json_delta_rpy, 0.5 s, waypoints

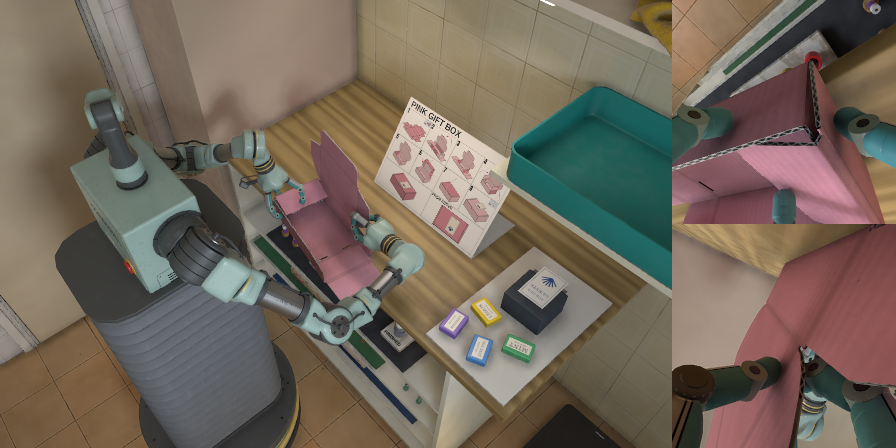R 529 -141 900, 5 98 -20, -99 7 9, 0, tips 0 -10 144, 3 3 141, -8 4 143. L 431 67 861, 18 -26 -95, 17 96 -23, 75, tips 0 45 147, 39 -23 147, -40 -23 147. Base. Camera -184 -1024 2191, 38 53 -76, 77 -63 -5

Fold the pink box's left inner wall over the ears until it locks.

{"right": {"position": {"x": -4.5, "y": 1.1, "z": -10.6}, "rotation": {"roll": -0.8, "pitch": 0.8, "yaw": 0.4}, "thumb": {"thumb_x": 0.0, "thumb_y": 5.4, "thumb_z": -2.3}, "index": {"index_x": -2.1, "index_y": -3.6, "index_z": -1.8}, "middle": {"middle_x": 8.3, "middle_y": -3.7, "middle_z": -4.6}}, "left": {"position": {"x": 5.7, "y": 5.7, "z": -15.2}, "rotation": {"roll": 4.5, "pitch": 13.7, "yaw": -0.8}, "grip": 0.51, "thumb": {"thumb_x": 0.0, "thumb_y": -0.4, "thumb_z": 0.0}, "index": {"index_x": -1.8, "index_y": 0.1, "index_z": 0.8}, "middle": {"middle_x": 1.0, "middle_y": 0.0, "middle_z": -1.0}}, "base": {"forward": 0.0, "left": 0.1, "turn_left": 0.0}}
